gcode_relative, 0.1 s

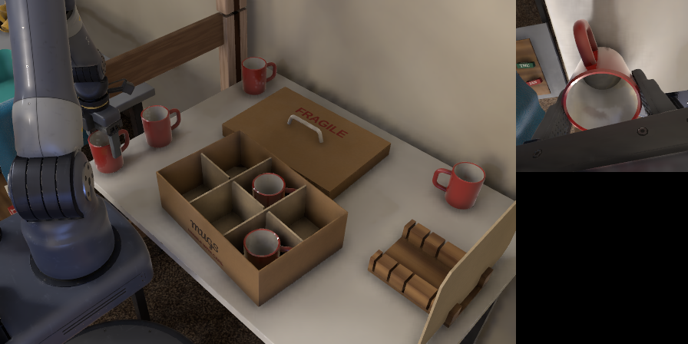R 295 290 68, -1 0 -100, 14 -99 0, 70. Base. Camera -147 -693 914, 51 53 -68, 72 -70 0

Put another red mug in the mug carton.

G91 G1 X0.4 Y0.5 Z19.8 A0.0 B0.0 C0.0 S60.0
